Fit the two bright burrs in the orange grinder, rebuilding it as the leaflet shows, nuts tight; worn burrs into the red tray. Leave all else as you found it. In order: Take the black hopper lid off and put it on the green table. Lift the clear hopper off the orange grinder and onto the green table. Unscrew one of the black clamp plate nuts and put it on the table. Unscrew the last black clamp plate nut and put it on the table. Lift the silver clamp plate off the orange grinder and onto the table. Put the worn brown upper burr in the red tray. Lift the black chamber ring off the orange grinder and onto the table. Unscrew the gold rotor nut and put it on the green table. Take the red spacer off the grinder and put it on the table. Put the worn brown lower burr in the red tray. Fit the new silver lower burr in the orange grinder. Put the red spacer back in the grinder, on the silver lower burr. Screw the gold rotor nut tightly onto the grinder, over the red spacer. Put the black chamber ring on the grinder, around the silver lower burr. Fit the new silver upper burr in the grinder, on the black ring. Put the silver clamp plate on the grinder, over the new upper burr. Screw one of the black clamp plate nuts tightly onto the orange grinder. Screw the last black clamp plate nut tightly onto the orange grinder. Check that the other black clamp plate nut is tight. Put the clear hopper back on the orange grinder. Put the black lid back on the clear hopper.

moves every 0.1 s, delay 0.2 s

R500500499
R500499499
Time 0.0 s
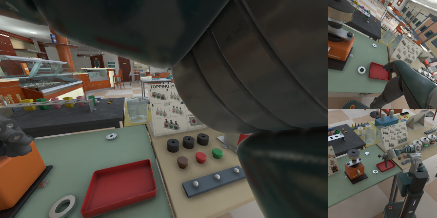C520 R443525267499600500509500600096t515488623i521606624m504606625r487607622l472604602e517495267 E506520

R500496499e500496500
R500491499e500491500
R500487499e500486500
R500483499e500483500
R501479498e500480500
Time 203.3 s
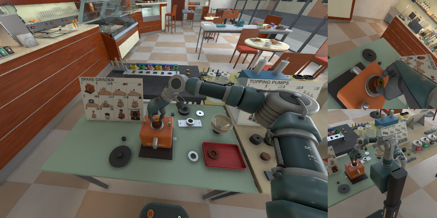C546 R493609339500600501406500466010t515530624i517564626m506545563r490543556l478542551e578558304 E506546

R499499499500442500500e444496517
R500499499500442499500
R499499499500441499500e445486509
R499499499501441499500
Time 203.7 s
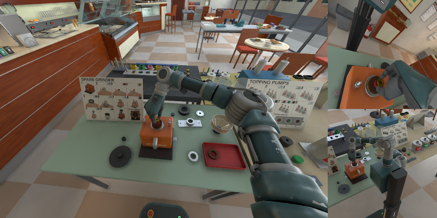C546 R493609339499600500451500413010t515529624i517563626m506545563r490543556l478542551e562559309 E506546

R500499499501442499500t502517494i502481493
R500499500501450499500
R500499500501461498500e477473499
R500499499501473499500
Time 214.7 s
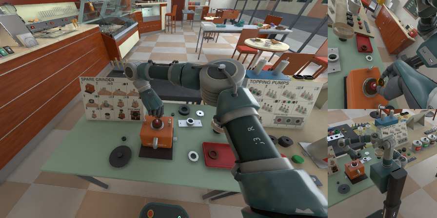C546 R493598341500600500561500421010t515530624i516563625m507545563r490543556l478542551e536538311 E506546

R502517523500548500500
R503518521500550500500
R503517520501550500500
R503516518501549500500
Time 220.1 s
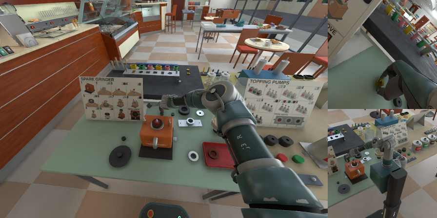C546 R499651388500600499483500599013t515528624i516565625m507545563r490543556l478542551e547555312 E506546

R499489499t500495500i500505500m500500501r500500501l500500501e507499499
R499489499t500495500i500505500m500499505r500498504l500499504e506500499
Ri500505500m500498507r500499503l501497504
R499497499m500498507r500498506l500499504
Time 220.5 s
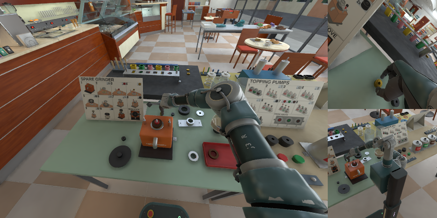C546 R499647388500600500482500598019t515524624i515569625m507545564r490542557l478541552e550554312 E506546

Rt500499500m499500506r500500504
Rm499500505r500500504l500500502
Rr500499501
Rt500496501i499505501r500499501l501500502
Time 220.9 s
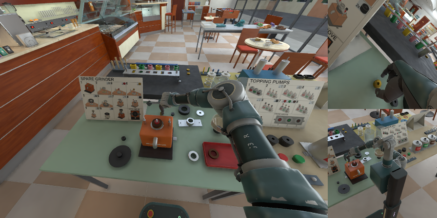C546 R499647388500600500483500598021t515522624i516572625m506544572r490541563l478540556e550554312 E506546

Rt500486502i499516502
Rt500475501i499526500r500500502l500500502
Rt500471498i500527497r500500502
Rt501479497r500500502
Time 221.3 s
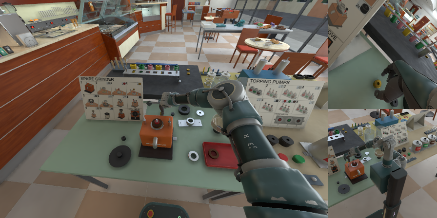C546 R499647388500600500482500598041t515509626i514588627m506543574r490540564l479540558e550554312 E506546

Rt500489497l501500501
hold
hold
Rt500499500l500499500
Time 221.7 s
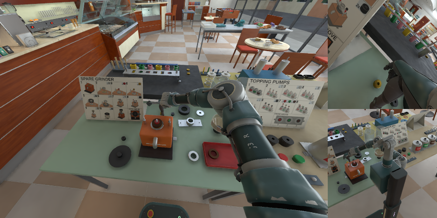C546 R499647388500600500482500598070t515489623i515605624m506543574r490540566l479540559e550554312 E506546

hold
hold
R499489493t500511502i500489502
R499478488500501500500t500512502i500484500e514489499
R498463483501502500500t500511501i500484496e526486496
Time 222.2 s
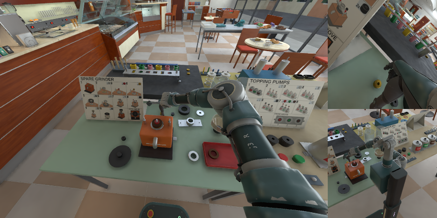C546 R499647388500600499482500598071t515488623i515605624m506543574r490540566l479539559e551553312 E506546

R497456478500503500500t500508499i500488490e531489494
R497450476500503499500t500509494i501488484e530490493
R497448475500503499500t500511487i501489487e523482493
R496450470500504499500t500511483i501491492
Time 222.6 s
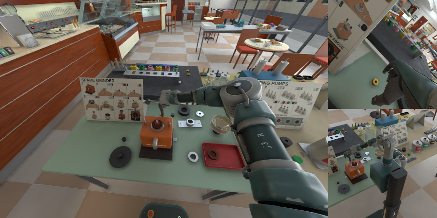C546 R498634381500600500486500599046t515502624i515584618m506543574r490540566l479539559e563550309 E506546

R495454464499506500500t501509487i501497498
R495461458499507500500t500504497i500498500
R495467454499508499500t500502501i501496499m500500499r500500499e507473492
R495476449499509499500t500501499i500499500m501500500r500500501e503476493
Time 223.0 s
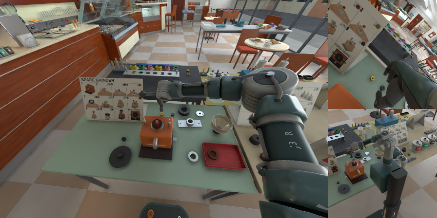C546 R497614369500600501493499600028t516516608i516574608m506543574r490540566l479539559e569538306 E506546

R494484448499509499500t500502497r500500501e500481495
R495499452499507500500m500500501r500500501e496493499
R495511460499505499500t501503499e496500502
R496518471499504499500t500504499i500497499m500500499r500500499e494506504
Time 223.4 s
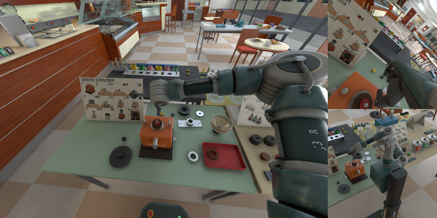C546 R495605349500600501504499600025t516518607i517573607m507543574r490540566l479539559e570531304 E506546

R497515482t501502500i500501500m500501500e495507504
R498508491t500502499i500497499m500500499e498504502
R499503496t501500500i500502500m500500501
hold
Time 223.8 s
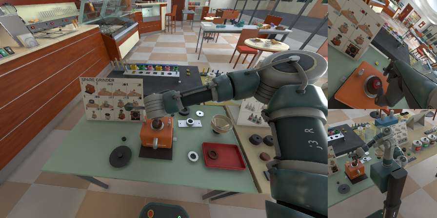C546 R494611339500600501509499600022t516521606i517572607m506544574r490540566l479539559e568533305 E506546

Rt500499501i500502501
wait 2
R499501500
R499503501
R498505501
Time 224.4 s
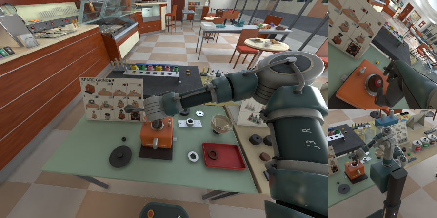C546 R493611339500600500509500600023t517521607i517573608m506544574r490540566l479539559e568533305 E506546

R498505500
R499505499
R499505499
R499505499
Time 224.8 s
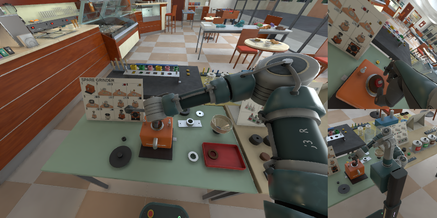C546 R493613339500600500509500600023t517521607i517573608m506544574r490540566l479539559e568534306 E506546

R499505499
R499506499
R499506499
R499505499
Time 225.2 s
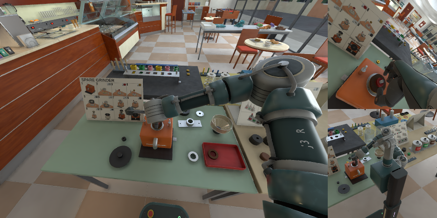C546 R493615339500600500509500600023t517521607i517573608m506544574r490540566l479539559e567536306 E506546

R499505499
R499504499
hold
hold
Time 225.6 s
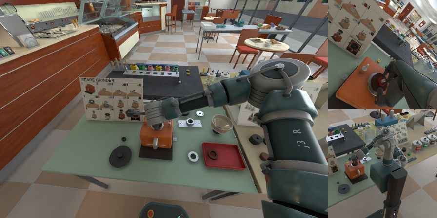C546 R493617339500600500509500600023t517521607i517573608m506544574r490540566l479539559e567537307 E506546

hold
Rt500506500i500494500
Rt501512500i501489500
Rt501511500i501491500
Rt500501499i500499499m500500499
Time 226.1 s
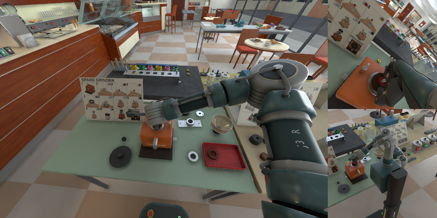C546 R493618339500600500509500600015t517525607i517568608m506544574r490540566l479539559e567537307 E506546

Rt500501498i500499498m500500497r500500497l500501498
Rt500502497i501497497l501500497
R499495499m500500497r500500497l501501497
R499486499t501505499i501495499m500500497r500500497l501501498e503489497
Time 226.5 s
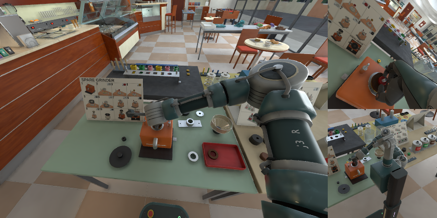C546 R493618339500600500509500600010t517529606i518565607m506544572r490540564l479539557e567537307 E506546

R499475499m500500497r500500497l501501498e504483495
R500465500m500500497l500500498e507478492
R506465499t500506498i500494498m500500497r500500497l500500498
R514473498499500500500m500500497l500500498
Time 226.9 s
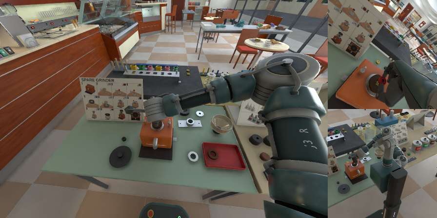C546 R493609339500600500509500600009t518530606i518564607m506544569r490540560l479540555e568532305 E506546

R526486497i501494498m500500497r500501497l500501498
R539496496m500500497l500501498
R547506495e543504478
R547515495m500501498r499501499l500501499e541508478
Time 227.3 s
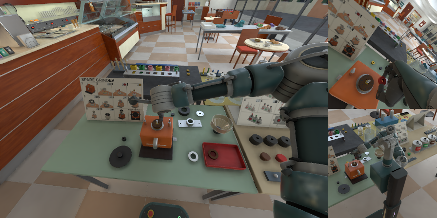C546 R504601338500600500509500600009t517530606i518565607m506544565r491541557l479541552e580528299 E506546

R541525495e535515481
R535536496e528524486
R531543496r500502499e525527488
R530545497e520528489
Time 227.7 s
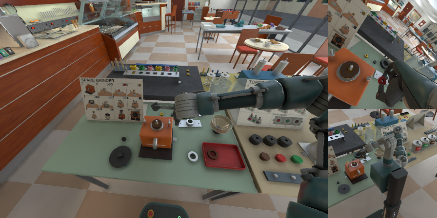C546 R521611337500600500509500600010t517530606i518565608m506545563r490541557l478542551e594534291 E506546

R530546496501501500500e520527488
R530546496e519527487
R529545496e520533484
R529546497500500500500e521537481
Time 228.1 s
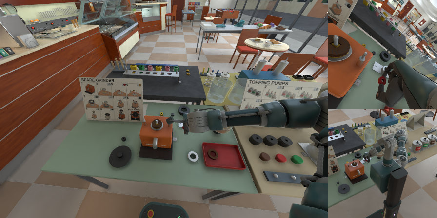C546 R534631335500600500509500600010t517530606i518565608m506545563r490543556l478542551e602545287 E506546

R525545497
R518542498
R509534498
R504525499
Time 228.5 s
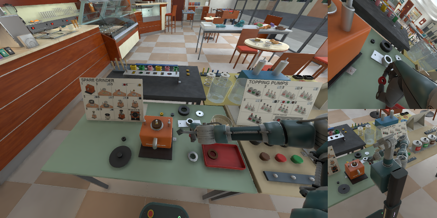C546 R544649335500600499509501600010t517530606i518565608m506545563r490543556l478542551e607558281 E506546

R500514499
R499506499
R499501499
hold
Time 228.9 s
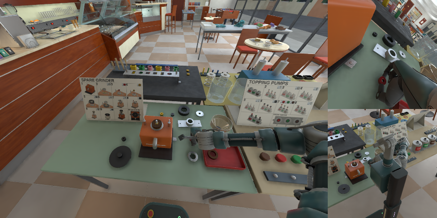C546 R546656334500600500509500600010t517530606i518565608m506545563r490543556l478542551e607563281 E506546

hold
hold
R499499500
hold
R499499500
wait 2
R499500500
R499502499
R499503499e499498502
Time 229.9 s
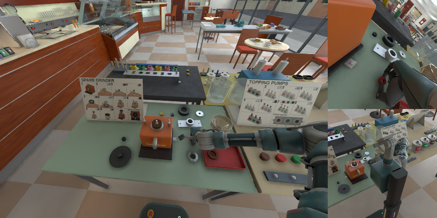C546 R546656335500600500509500600010t517530606i518565608m506545563r490543556l478542551e607563281 E506546

R499503499e499501501
R498502500e499501501
R499503499e501502499
R499503499e499501501
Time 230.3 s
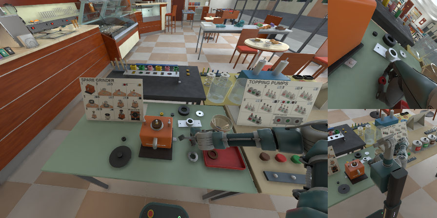C546 R546658335500600500509500600010t517530606i518565608m506545563r490543556l478542551e606563282 E506546

R499504499
R499499499
hold
hold
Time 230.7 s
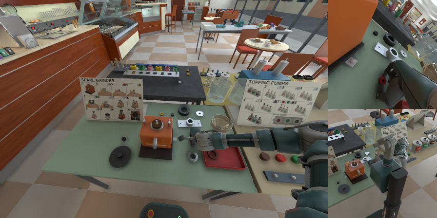C546 R546658335500600500509500600010t517530606i518564607m506545563r490543556l478542551e606564282 E506546

hold
hold
Rt501505499i501493497
Ri501494497
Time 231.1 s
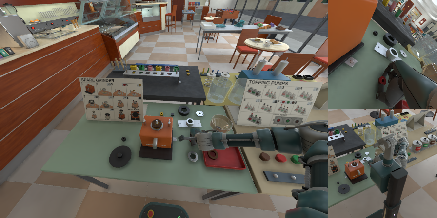C546 R546658335500600500509500600010t517530606i518564608m506545563r490543556l478542551e606564282 E506546

Rt500502500i500497499
R499500500500501500500t500500499i500501500
Rt500499499i500502500
R499500499500500500500t500498499i500502500
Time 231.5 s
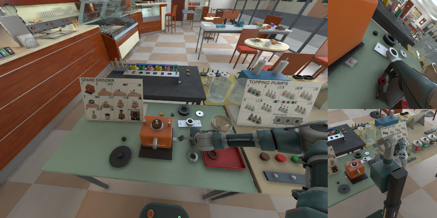C546 R546658335500600500510500600010t517529607i518564607m506545563r490543556l478542551e606564282 E506546

R499497499t499497500i500502500
R499492499t499496500i500504500
R499488500t499493501i499506500m500499505r500498504l501498502
R499486499m500498507r500499504l501497503
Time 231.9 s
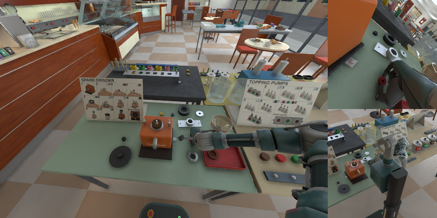C546 R546657335500600500510500600015t517526606i518568608m506545563r490543556l478542551e607563282 E506546

R499486499i499503500m500498508r500498507l500498505
R500487499t500499500m500500506
R499492499m500501504r500500504l500500502
R499496499m500501503r500500502l501500502
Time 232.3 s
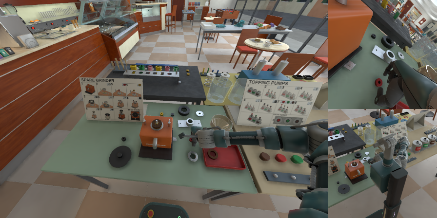C546 R546652335500600500510500600022t516521607i517573608m506543571r490541562l478539556e608560281 E506546

Rr500500502
hold
Rl500500502
Rt500499502i500502504m500500502r500500501
Rt501494510i500510512m499502515
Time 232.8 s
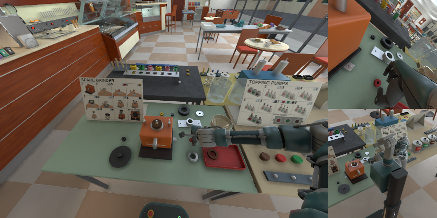C546 R546651335500600500510500600022t517521606i517573608m506544574r490541565l479539558e608560280 E506546

Rt502482517i501523517m498515537
Rt499472515i505528512m499547547
Rt500474507i506521504m501558535
Rt498485500i506509499m502548514
Rt498494498i504503499m502524501
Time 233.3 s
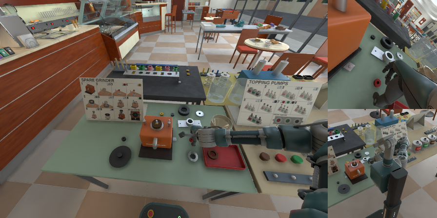C546 R546651335500600500510500600071t517499625i519600625m504570620r490541566l479539559e608560280 E506546

hold
Rm500503500
Rt500499500
hold
